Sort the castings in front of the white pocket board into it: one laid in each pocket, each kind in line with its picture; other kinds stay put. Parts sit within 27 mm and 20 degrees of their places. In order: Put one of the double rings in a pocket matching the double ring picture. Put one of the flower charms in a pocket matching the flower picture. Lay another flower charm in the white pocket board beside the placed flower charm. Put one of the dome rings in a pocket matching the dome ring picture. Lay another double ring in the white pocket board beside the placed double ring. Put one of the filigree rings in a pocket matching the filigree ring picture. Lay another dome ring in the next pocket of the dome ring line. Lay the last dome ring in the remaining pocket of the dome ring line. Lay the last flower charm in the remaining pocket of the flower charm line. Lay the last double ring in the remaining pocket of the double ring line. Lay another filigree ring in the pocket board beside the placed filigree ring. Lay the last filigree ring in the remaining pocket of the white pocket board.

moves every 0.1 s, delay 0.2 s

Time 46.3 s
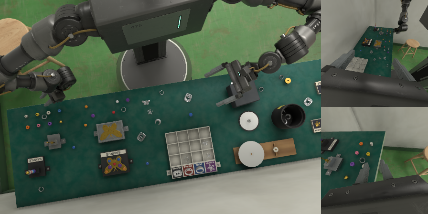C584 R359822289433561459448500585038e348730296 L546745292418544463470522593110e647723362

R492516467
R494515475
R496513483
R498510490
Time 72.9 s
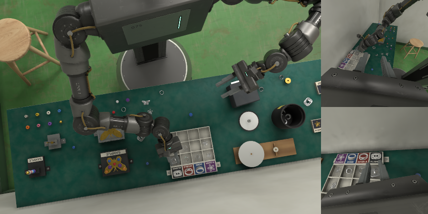C584 R516818218530560426407500462022e424767266 L557753292422545457462521590038e648719373

R447485486500497500500 L543535507504484499500
R447489486500497500500 L544535508505484499500
R446491486500497500500 L545536510505483500500
R445493487499497500500 L544536511505482500500
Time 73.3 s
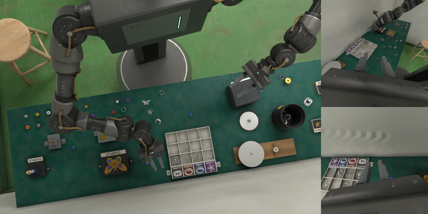C584 R496809213532560427409500459022e403763267 L575767295433549445445516582038e648711386

R445493486499497499500 L542535514505481500500
R444494486500497499500 L541536516505481500500
R445494486500497500500 L540536519505482501500
R446495486500497500500 L540536521504482501500
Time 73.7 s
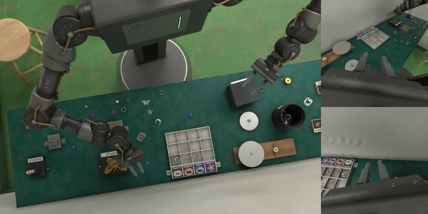C584 R474805208536559428410500456022e383755271 L593782299448553433426511567038e647705392

R445494486500498500500 L538535525504482501500
R445494486500498500500 L536535528504483501500
R447494487499498500500 L534535530504484502500
R451495487499498500500 L533534531504485502500
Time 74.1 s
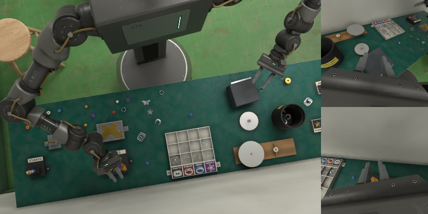C584 R452803202539559429412500452022e367744277 L609796307465557426412506547038e647705393

R459496490500498500500 L531534528503487502500
R470497492 L527534522502489501500
R482498495 L521532514502492501500
R493499498 L511526505502494500500
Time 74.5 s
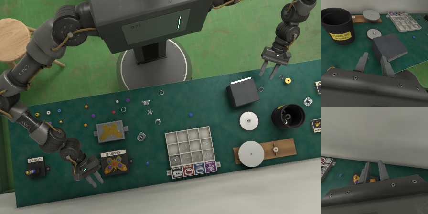C584 R432801197541559430414500450022e358735283 L623810320478560423404501528038e647709394

L504516498
L500507498500498500500
L500501499
hold
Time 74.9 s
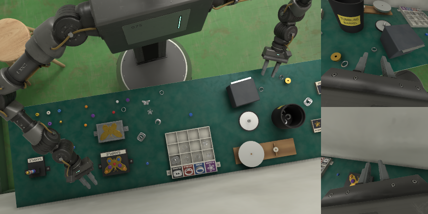C584 R427800196541559430414500449022e356734284 L628821323485562423402500519038e646718394

hold
L498503492
L497507483
L495514473
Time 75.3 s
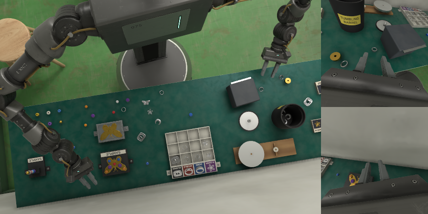C584 R427800196541559430414500449022e356734284 L628821323485561422402500519038e646718394

L494519469
L494519473
L495518481
L498514488
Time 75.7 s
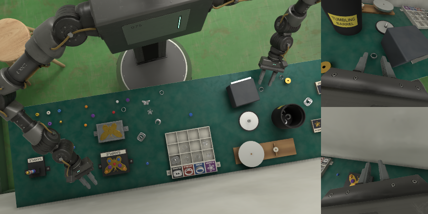C584 R427800196541559430414500449022e356734284 L626827312485561422402500519038e645726391

L499510493e499509491
L500505497e500504494
L499502499
hold
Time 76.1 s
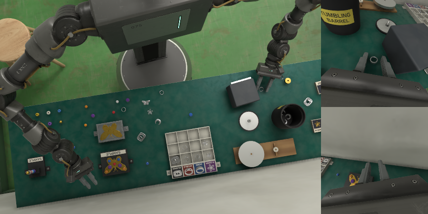C584 R427800196541559430414500449022e356734284 L625832307485561422402500519038e643733387

hold
hold
L501500500500500500479
hold
L500500500
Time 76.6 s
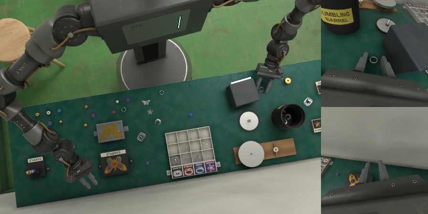C584 R427800196541559430414500449022e356734284 L625833307485561422402500519038e643733387

hold
hold
hold
L500500500500500500495
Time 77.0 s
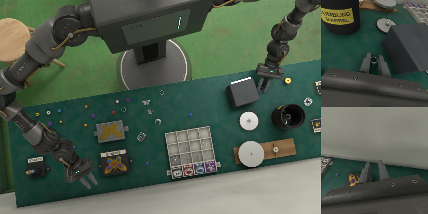C584 R427800196541559430414500449022e356734284 L625833307485561422402500519022e643733387

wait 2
L500491500
L500481500
L500467499500499500500
L499457498
L497448496500498500500
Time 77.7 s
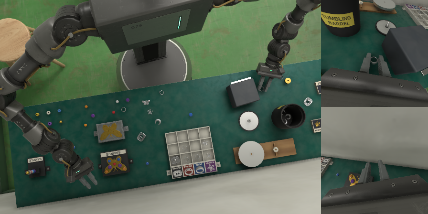C584 R427800196541559430414500449022e356734284 L625829307486561422402500519022e644730388

L495444493500497500500
L492443489500496500500
L489446483500497500500
L484453475500497501500
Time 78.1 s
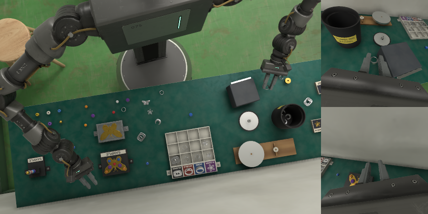C584 R427800196541559430414500449022e356734284 L624810306488562422401500515022e647714391

L480463467500496501500
L475479459500496500500
L471494454500496500500
L469507452499495500500
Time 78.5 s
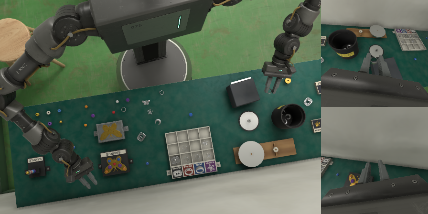C584 R427800196541559430414500449022e356734284 L618790296492562422400500510022e647706392

L469514453499495500500
L466518456500495500500
L464518459500495500500e486550453
L461518461500495500500e481548452
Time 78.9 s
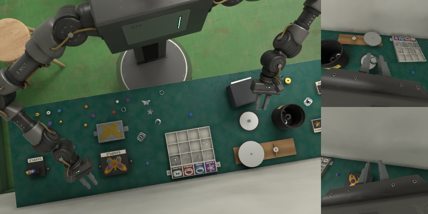C584 R427800196541559430414500449022e356734284 L606791277497561421400500504022e647725380

L459517463500495500500
L455519466501495500500
L454518469500495500500
L453518472500496500500
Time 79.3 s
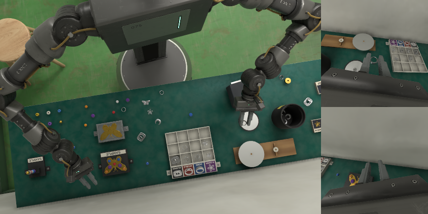C584 R427800196541559430414500449022e356734284 L590799261502561421400500497022e639746361

L452518475500496500500
L451518476500496500500
L450520478500496500500
L451522478499496499500
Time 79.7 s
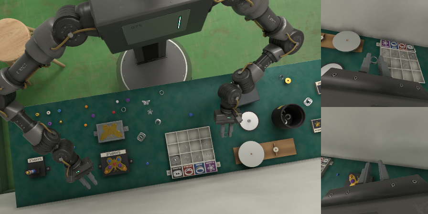C584 R427800196541559430414500449022e356734284 L571806249507562422400500491022e623764345

L453525479499497499500
L461529483500497500500
L470532487
L484531494500499500500
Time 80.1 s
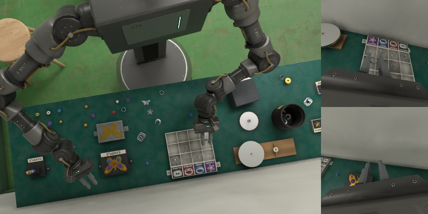C584 R427800196541559430414500449022e356734284 L551815240512561422401500486022e604773329

L494526499
L500520501
L500514500
L501508500
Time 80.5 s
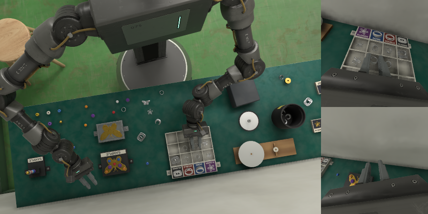C584 R427800196541559430414500449022e356734284 L543827237513561422401501484022e593777326

hold
hold
hold
L500499501500500500510
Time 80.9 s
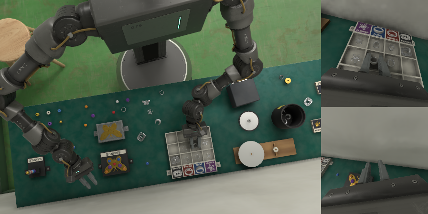C584 R427800196541559430414500449022e356734284 L543831237513562422401500484022e592778326

L500500500500500500506
L500500500
hold
L500495500
L500487500
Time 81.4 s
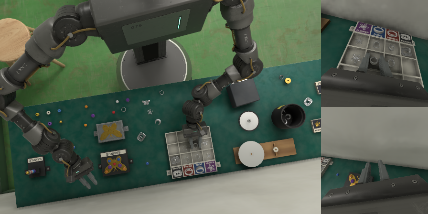C584 R427800196541559430414500449022e356734284 L543831237513562422401500484028e592778326

L503477501500499500500
L509469504
L521467509500498500500
L536470516500496500500
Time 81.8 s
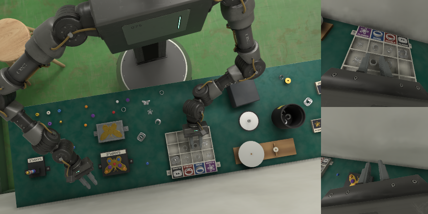C584 R427800196541559430414500449022e356734284 L544825237514562422401500483028e594777326

L547476521500495500500
L552483523501495500500e539488530
L554488524501495500500
L554491525500495500500
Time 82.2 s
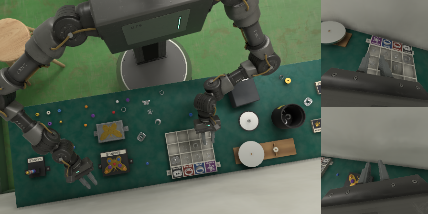C584 R427800196541559430414500449022e356734284 L559814244517562423402500478028e606771329

L554493525500494500500
L555494526501494500500
L553494528501494501500
L551493532500493501500
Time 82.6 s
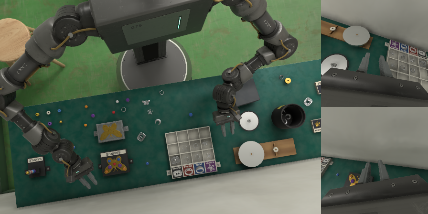C584 R427800196541559430414500449022e356734284 L581810254523563425404500471028e621765344

L548494536500493500500
L545494539501493500500
L542493542501493500500
L538493545501493500500
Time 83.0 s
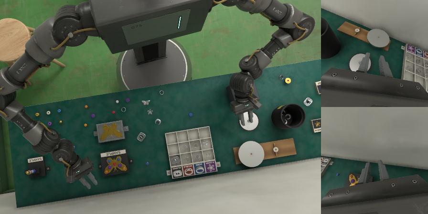C584 R427800196541559430414500449022e356734284 L601808267529563428407500462028e633755360

L534494548501493500500
L531494550501493500500
L528493553500493500500
L523494554500493500500
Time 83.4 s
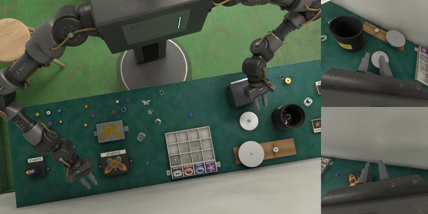C584 R427800196541559430414500449022e356734284 L616805286536564432412500453028e641743375

L521495555501494500500
L519496556501494500500
L520498556500494500500
L521503556500494500500
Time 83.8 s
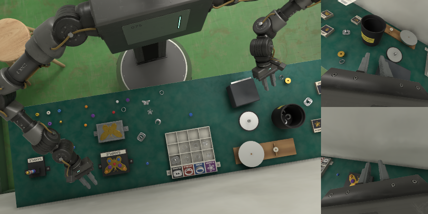C584 R427800196541559430414500449022e356734284 L626802308541565436416500446028e644731388

L522511551501494500500
L523520544501495500500
L523528530500496500500
L522536515500496500500
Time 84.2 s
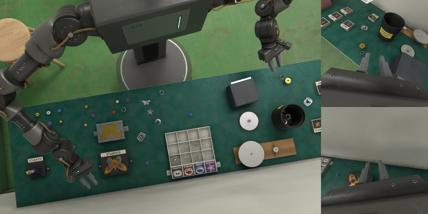C584 R427800196541559430414500449022e356734284 L634805330546566440421500439028e645721395

L517535503501497500500
L512528496501498500500
L506517495
hold
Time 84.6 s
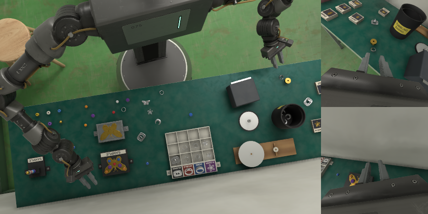C584 R427800196541559430414500449022e356734284 L642818335548566442423500436028e644724396

L500501499
hold
hold
L505503495500499500510
L510508488
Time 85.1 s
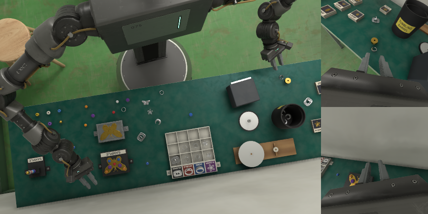C584 R427800196541559430414500449022e356734284 L643821334549566443424500435028e643727396

L516514481500500500500
L519519478
L517519480
L512517487
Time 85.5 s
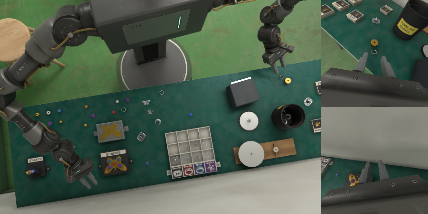C584 R427800196541559430414500449022e356734284 L647824330549566443424500435038e643728394

L507513492
L503511496
L501506498
hold
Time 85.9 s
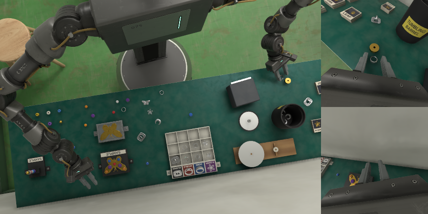C584 R427800196541559430414500449022e356734284 L652831324549566443424500435038e642733392

hold
hold
L500500500500500500479
hold
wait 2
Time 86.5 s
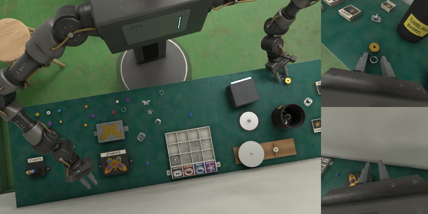C584 R427800196541559430414500449022e356734284 L653833323549566443424500435038e642734391

hold
hold
L500499500500500500495
hold
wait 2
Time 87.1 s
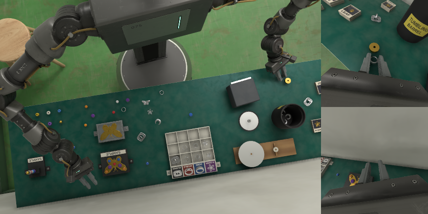C584 R427800196541559430414500449022e356734284 L653833323549566443424500435021e642734391

L499500503
L497498505
L497491504
L498483499
L496473488500502500500
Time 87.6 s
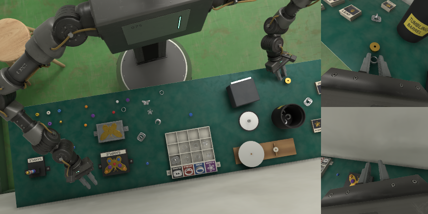C584 R427800196541559430414500449022e356734284 L652832324549566443424500435021e642734392

L490467477500503500500
L482469464500504500500
L476475454500505500500
L472483449500505500500e500513482
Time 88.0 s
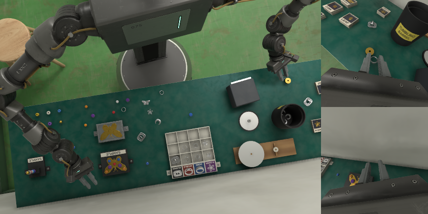C584 R427800196541559430414500449022e356734284 L650823320548566442423500437021e644727392

L471488449500505500500
L469492448500506500500
L468495449500507500500
L466496450500507501500
